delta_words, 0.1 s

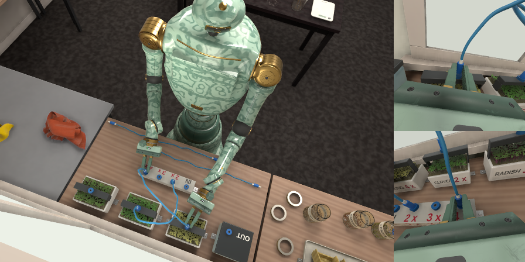R -164 1152 337, -16 47 -87, -98 1 19, 14. L 45 1090 89, -50 10 -86, -86 -1 50, 14. Base. Camera 1226, 6 90 43, 100 -7 0

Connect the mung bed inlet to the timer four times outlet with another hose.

R left 2 down 18 near 2 tipaway 3 cw 1 close 14 L left 1 down 19 near 2 tipaway 3 tipright 1 close 9 B500500500
